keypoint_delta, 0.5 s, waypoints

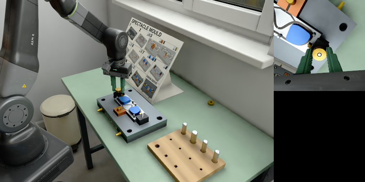R -80 541 823, 0 100 -1, -95 0 32, 28. Camera 611, 0 56 83, 100 0 0

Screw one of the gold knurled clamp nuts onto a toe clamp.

R500501500514501496486501506
